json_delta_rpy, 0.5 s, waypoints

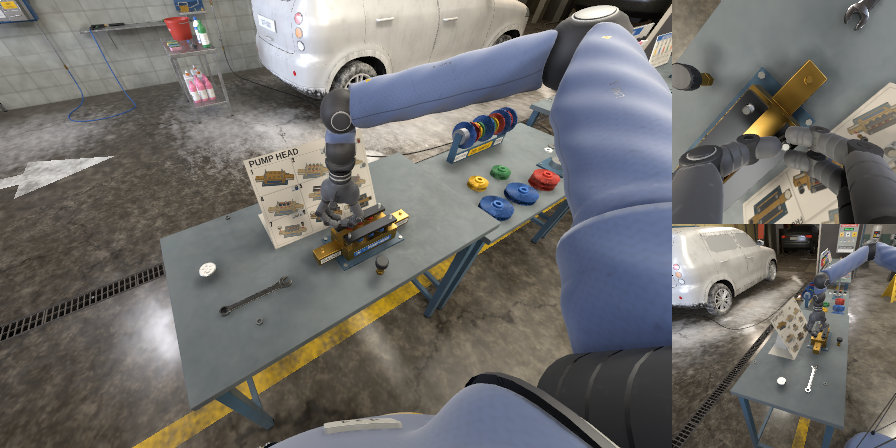R 679 -183 101, 0 0 -100, 54 84 0, 3, tips 0 -15 159, 15 11 160, -15 11 161. Base. Head -15 46. Camera 134 -27 696, 67 -18 -72, -26 -97 0

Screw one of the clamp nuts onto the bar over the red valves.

{"arm": {"position": {"x": -0.2, "y": 1.9, "z": -1.5}, "rotation": {"roll": 0.2, "pitch": 0.1, "yaw": -50.5}, "grip": 0.00, "thumb": {"thumb_x": 0.0, "thumb_y": 5.5, "thumb_z": -2.5}, "index": {"index_x": 0.0, "index_y": -3.4, "index_z": -1.5}, "middle": {"middle_x": 0.0, "middle_y": -5.8, "middle_z": -3.1}}}
